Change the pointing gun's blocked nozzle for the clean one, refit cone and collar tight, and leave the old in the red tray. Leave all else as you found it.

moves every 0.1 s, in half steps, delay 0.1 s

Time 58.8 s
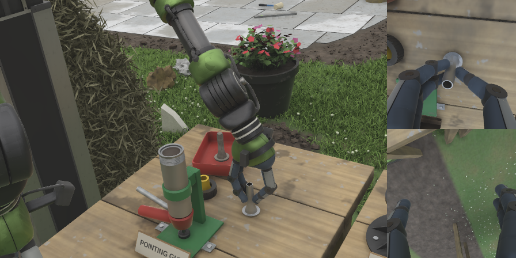C529 R439604343505600493561492422126t500425646i512574647m488574647e404519403 L514649439492599506581510442005t500513645i512489647m488491647e474524493

Lt500487495i500511496
L499494506t500488495i500511495
hold
hold
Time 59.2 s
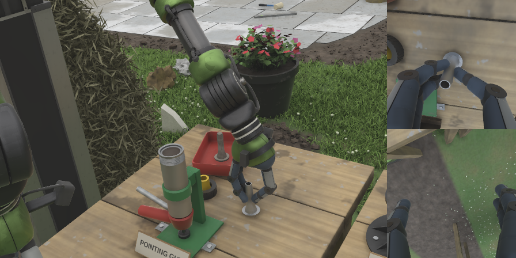C529 R439604343505600493561492422126t500425646i512574647m488574647e404519403 L514649439492599506581510442003t500511644i512488647m488492646e474524493

hold
L500488504
hold
hold
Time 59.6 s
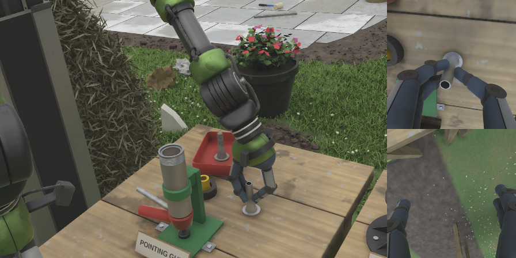C529 R439604343505600493561492422126t500425646i512574647m488574647e404519403 L514648440492599506581510442003t500511644i512489646m488492646e475522491

hold
hold
hold
L497494505
hold
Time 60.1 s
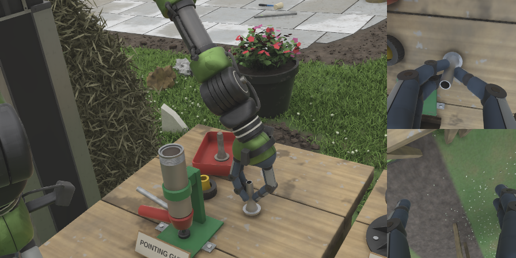C529 R439604343505600493561492422126t500425646i512574647m488574647e404519403 L514648439492599506581510442003t500511644i512489646m488492646e476521490

hold
L498494504500498500500
L502492501
L504490497500496500500
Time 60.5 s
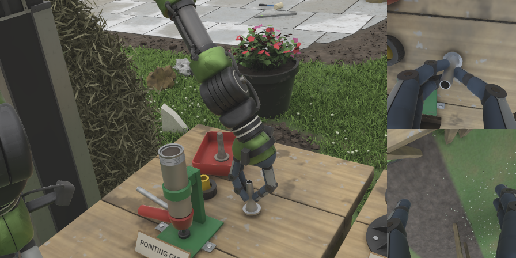C529 R439604343505600493561492422126t500425646i512574647m488574647e404519403 L514648439492599506581510442003t500511644i512489646m488492646e476521490

L507486495
L507484495500496500500e491520518
L509480491500494500500e490522519
L512472486499492502500e487524520
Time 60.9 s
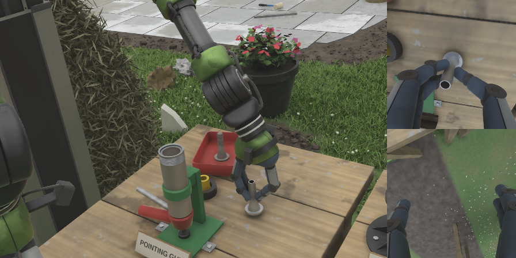C529 R439604343505600493561492422126t500425646i512574647m488574647e404519403 L516646438492599506582510444003t500511644i512489646m488492646e475523491

L514462478499490502500e492516511
L516460479500488500500e504492493
L512466481500490500500e518466471
L510470485500490500500e517468473
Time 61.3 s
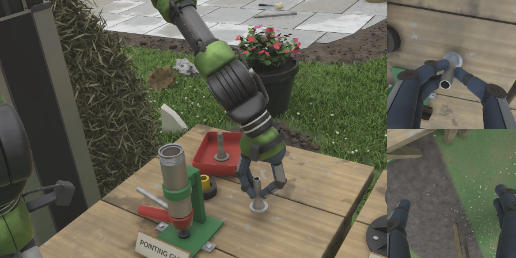C529 R439604343505600493561492422126t500425646i512574647m488574647e403519403 L518642434491599505585511448003t500511644i512489646m488492646e473526494

L509470487500490500500e500496496
L507460486500488500500e483526520
L502446483500486500500
L497430480500484500500t500489496i500512495
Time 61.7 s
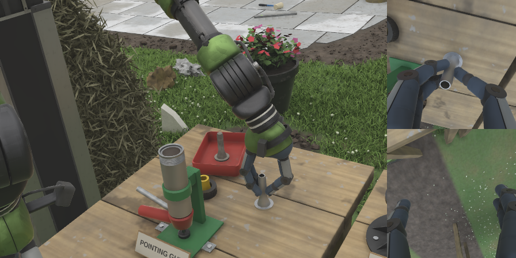C529 R439605343505600493561492422126t500425646i512574647m488574647e403519403 L520638431491599505588511454003t500511644i512489646m488492646e473524492

L490420481500482500500
L483412482500480500500
L473408486500480500500
L466406491500480500500
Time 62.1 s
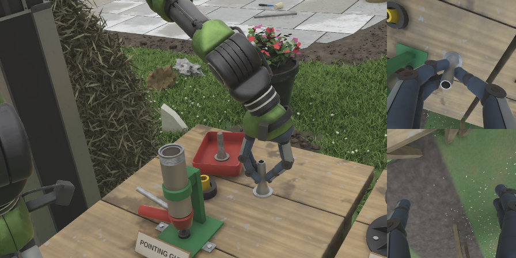C529 R439604343505600493561492422126t500425646i512574647m488574647e403519403 L519626427490599504592511463004t500511645i512489646m488492646e467532499

L458408498500482500500
L452408504500484500500
L449412511500488500500
L447416515500490500500
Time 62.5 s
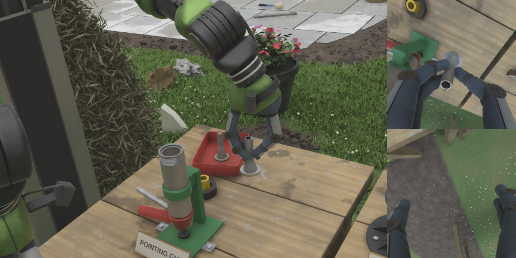C529 R439604343505600493561492422126t500425646i512574647m488574647e404519403 L513610426490599503596510473004t500511645i512489646m488492646e461537504

L447422519500492500500
L449428520500492500500
L452436522
L457446520501496503500
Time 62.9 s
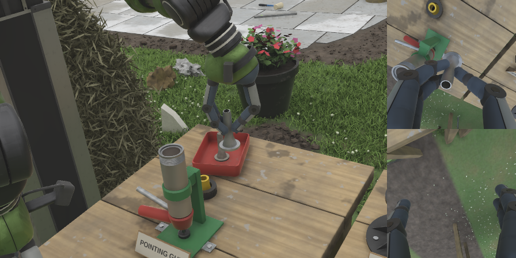C529 R439604343505600493561492422126t500425646i512574647m488574647e404519403 L504597428491600502597510478004t500511645i512489646m488492646e456541510

L464456522501496503500
L473466517
L479476514
hold
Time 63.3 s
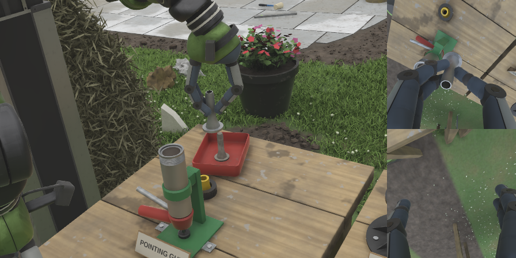C529 R439604343505600493561492422126t500425646i512574647m488574647e404519403 L498589431490599502598510481004t500511645i512489646m488492646e453543513

L495492504
hold
hold
hold
hold
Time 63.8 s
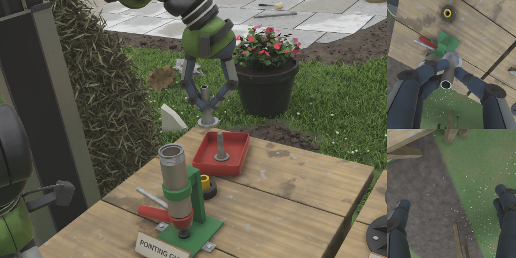C529 R439604343505600493561492422126t500425646i512574647m488574647e404519403 L496587432489599502598511481004t500511645i512489646m488492646e452543513

hold
L499500502
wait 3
L476500494
L449502482
L419506469
